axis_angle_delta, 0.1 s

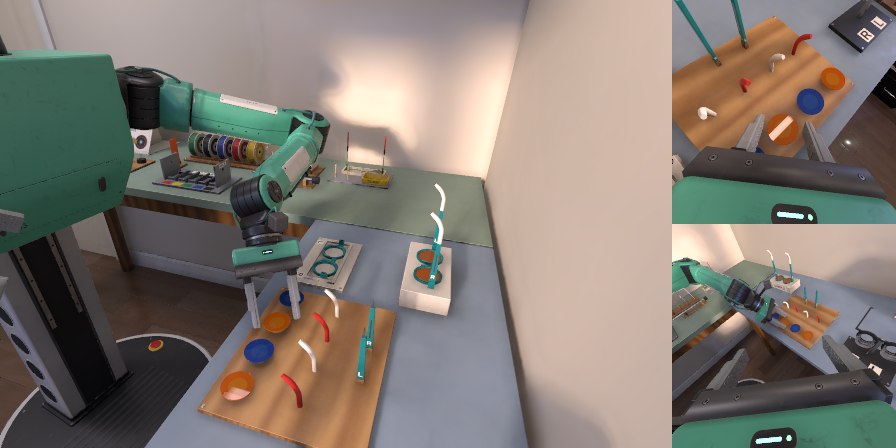R 434 -204 266, 44 73 -53, 84 -55 -5, 110. L 568 41 33, 46 -46 -76, -70 -71 1, 57. Base. Camera 839 -321 456, -37 80 -48, 90 43 2

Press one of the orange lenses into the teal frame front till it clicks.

right position: 0.0 0.0 0.0; rotation: -0.47 0.88 0.01 0.1
left position: 0.0 0.0 0.0; rotation: 0.48 0.88 0.04 0.1; gripper: 4.1
base: 0.0 0.0 0.0
